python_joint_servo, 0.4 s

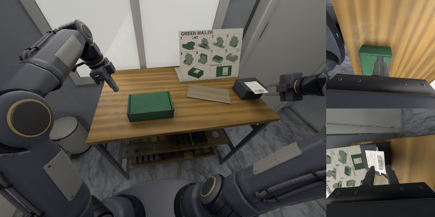R joints 44 7 -9 79 31 54 -158, 437 -588 110, 71 -2 -70, -70 2 -71, 30. L joints -34 28 -33 62 10 94 -85, 503 141 147, 0 -26 -97, 100 -1 0, 0. Torso joints 273. Base. Camera 50 -12 486, 66 -9 -74, -14 -99 0
right.servo_j([0.764, 0.115, -0.155, 1.378, 0.539, 0.941, -2.761])
right.gripper.move(0.030)
left.servo_j([-0.598, 0.492, -0.580, 1.085, 0.173, 1.644, -1.492])
left.gripper.move(0.000)
torso.move(0.273)
base.move(0.000, 0.000, 0.000)

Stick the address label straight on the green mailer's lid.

right.servo_j([0.775, 0.155, -0.151, 1.356, 0.567, 0.956, -2.806])
